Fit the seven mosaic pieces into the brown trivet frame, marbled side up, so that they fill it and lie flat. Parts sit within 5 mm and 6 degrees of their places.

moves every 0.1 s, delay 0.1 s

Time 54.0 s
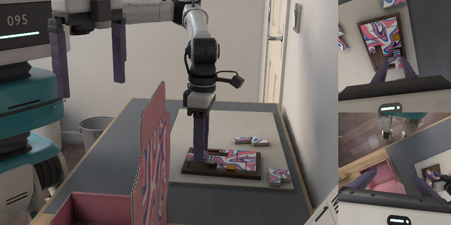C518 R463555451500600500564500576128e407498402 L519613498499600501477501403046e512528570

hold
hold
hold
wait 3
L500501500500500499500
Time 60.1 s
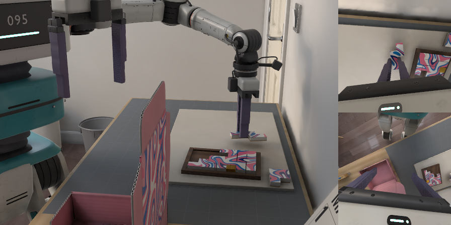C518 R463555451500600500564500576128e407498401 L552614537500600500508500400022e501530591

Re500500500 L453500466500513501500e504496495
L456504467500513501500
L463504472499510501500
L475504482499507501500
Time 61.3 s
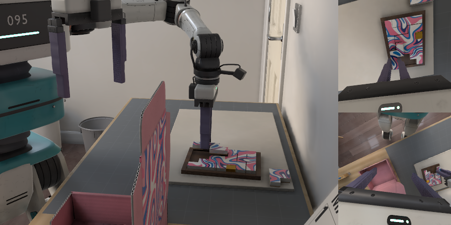C518 R463555451500600500564500576128e407498401 L524613517500600500480500402022e504529588

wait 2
L501501500
L501502500
L500503500
L500505500
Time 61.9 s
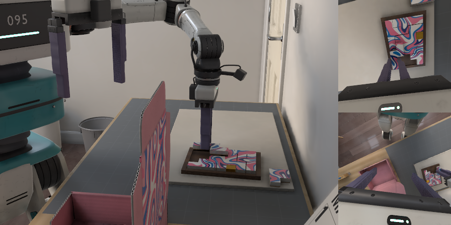C518 R463555451500600500564500576128e407498401 L524614517500600500481500402022e504529587

L500507500
L500507500
L500505500
L500502500
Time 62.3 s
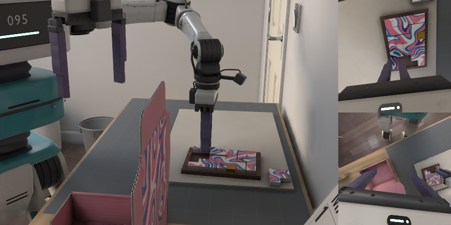C518 R463555451500600500564500576128e407498401 L524617517500600500481500402022e504530587

L500501501
hold
hold
L500500500
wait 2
L500500500500499500510
L500500500500499500506
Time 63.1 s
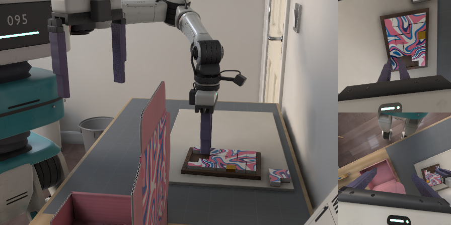C518 R463555451500600500564500576128e407498401 L524617517500600500480500402022e504530587

hold
hold
hold
hold
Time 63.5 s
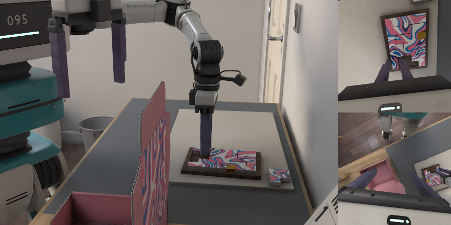C518 R463555451500600500564500576128e407498401 L524617517500600500481500402032e504530587

L500498500
L500494500
L501490499500502500500
L502487498500506500500
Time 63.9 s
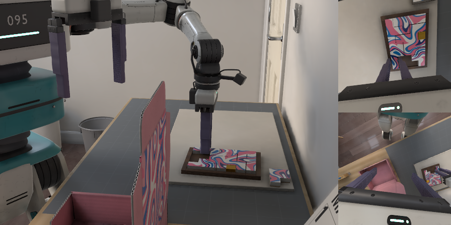C518 R463555451500600500564500576128e407498401 L524616517500600500481500402028e504530587

L506487494500515500540
L512488489501527500540
L517491484500539500540e510495480
L521496481500547500540e511494478
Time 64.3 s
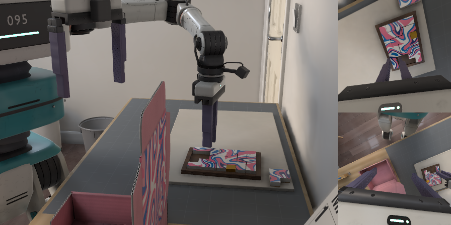C518 R463555451500600500564500576128e407498401 L527611515500600500458500409028e506529585

L522499479500551500540e512496474
L522500479500552500534
L522500479500552500500
L523500479499552500500
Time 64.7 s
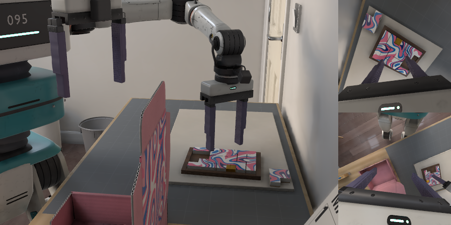C518 R463555451500600500564500576128e407498401 L536610506499600500407500462081e511527574

L523500479499552500500
L522501479499552499500
L522504479500553499500e505502472
L523507479500553499500e505503469
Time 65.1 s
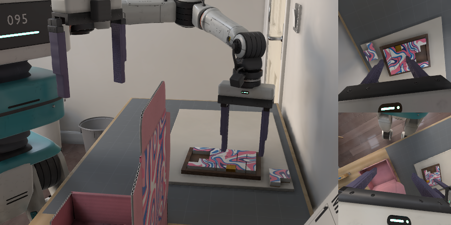C518 R463555451500600500564500576128e407498401 L546610496499600500408499540081e514528562

L523509479500552499500e503505469
L522509480500552499500
L521507481499549500500
L519506482499544500500
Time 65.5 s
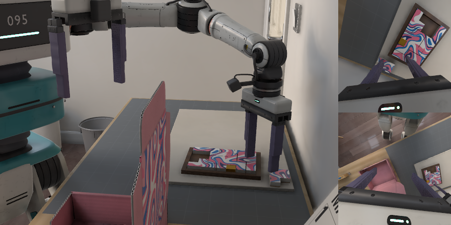C518 R463555451500600500564500576128e407498401 L556613487500600501465499594081e516531548

L514505487500533499500
L508503492500519499500
L504501497500509499500
hold
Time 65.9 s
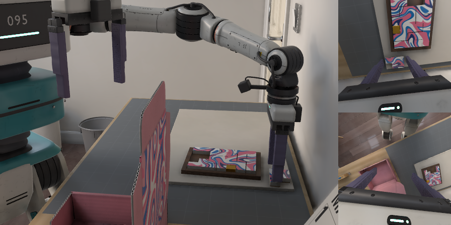C518 R463555451500600500564500576128e407498401 L563615481499600500515500599081e515534537

hold
hold
hold
hold
L499502500
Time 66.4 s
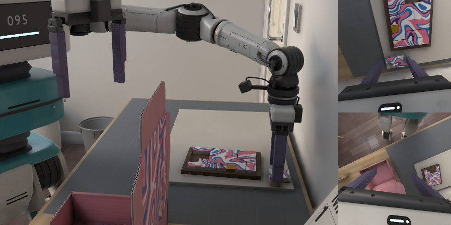C518 R463555451500600500564500576128e407498401 L563616481500600500517500598081e515534537

L498504501
L499505501
L500505500
L500505500
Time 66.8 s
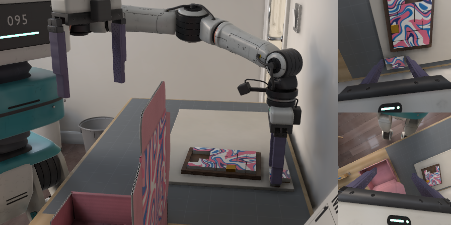C518 R463555451500600500564500576128e407498401 L562617481500600500517500599081e515534537

L500504500499501500485
hold
L500500500500500500500
hold
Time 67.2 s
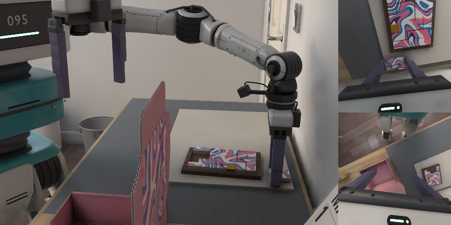C518 R463555451500600500564500576128e407498401 L562619481500600499518501598070e515535538

L500499500
L500495500
L499491500
L496488502
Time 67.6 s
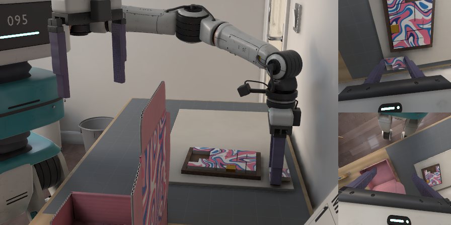C518 R463555451500600500564500576128e407498401 L562617481500600500518500598070e515535538

L491487505
L478487512
L465489520
L454493526
